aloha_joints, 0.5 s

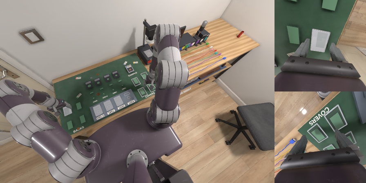R joints 28 31 40 104 2 5 -2, 332 -330 882, 0 0 -100, 46 89 0, 94. L joints 22 68 -3 92 1 22 -22, 474 355 847, 1 0 -100, 0 100 0, 70. Torso joints 792. Base. Head -27 63. Camera -1 -29 1647, 40 -21 -89, -46 -89 0
[0.383, 1.192, -0.047, 1.598, 0.010, 0.391, -0.393, 0.74, 0.484, 0.539, 0.693, 1.810, 0.028, 0.095, -0.036, 1.00, 0.792, 0.000, 0.000, 0.000, -0.479, 1.106]

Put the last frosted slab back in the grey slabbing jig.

[0.375, 1.229, -0.037, 1.572, 0.010, 0.372, -0.385, 0.74, 0.484, 0.539, 0.694, 1.810, 0.028, 0.094, -0.037, 1.00, 0.792, 0.000, 0.000, 0.000, -0.479, 1.106]
